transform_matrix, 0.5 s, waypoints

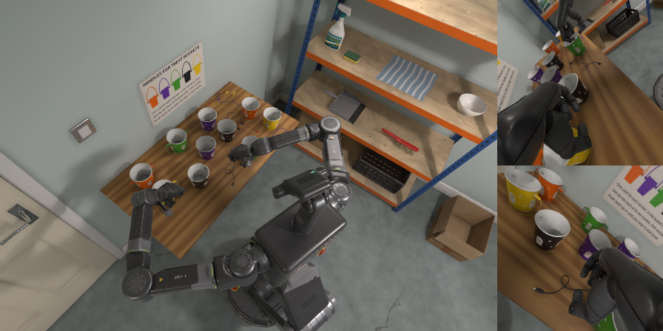R 467 -85 948, -3 8 -100, 91 41 0, 12, tips 17 28 106, 18 66 108, 6 44 74, -10 41 66, -21 40 59. L 456 258 965, 0 -6 -100, -28 96 -6, 11, tips 18 -28 106, 17 -66 108, 6 -44 74, -10 -41 66, -21 -40 59. Base. Camera -107 375 2143, 38 -36 -85, -60 -80 7
right matrix: -0.409 0.912 -0.030 0.467 0.909 0.410 0.076 -0.085 0.082 0.003 -0.997 0.948; gripper: 0.012; thumb: 0.017 0.028 0.106; index: 0.018 0.066 0.108; middle: 0.006 0.044 0.074; ring: -0.010 0.041 0.066; little: -0.021 0.040 0.059
left matrix: -0.960 -0.280 0.002 0.456 -0.280 0.958 -0.058 0.258 0.014 -0.056 -0.998 0.965; gripper: 0.011; thumb: 0.018 -0.028 0.106; index: 0.017 -0.066 0.108; middle: 0.006 -0.044 0.074; ring: -0.010 -0.041 0.066; little: -0.021 -0.040 0.059
base: 0.000 0.000 0.000

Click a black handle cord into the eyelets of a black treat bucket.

right matrix: -0.443 0.896 -0.023 0.448 0.895 0.444 0.049 -0.044 0.054 0.001 -0.999 0.939
left matrix: -0.998 -0.045 -0.047 0.442 -0.045 0.999 -0.006 0.326 0.047 -0.004 -0.999 0.963; thumb: 0.017 -0.029 0.106; middle: 0.006 -0.043 0.073; little: -0.022 -0.040 0.058
